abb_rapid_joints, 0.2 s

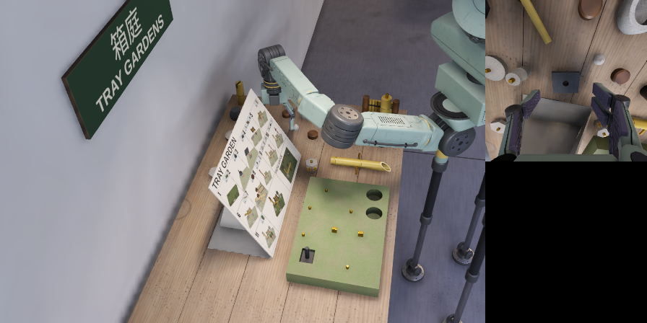R joints -1 111 88 86 73 101 26, 635 -347 922, 5 14 -99, -93 36 0, 88. Torso joints 588. Base. Camera 1095 949 2091, -18 -70 -69, -94 33 -10
MoveAbsJ [-1.5,110.7,88.3,86.4,73.0,100.8,25.6], vmax, fine, tool0;
g_MoveTo 87.6;
Set_torso [588.1];
Set_base [0.0,0.0,0.0];

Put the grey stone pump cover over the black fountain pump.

MoveAbsJ [-1.7,110.0,88.9,86.9,73.6,100.0,25.5], vmax, fine, tool0;
g_MoveTo 75.6;
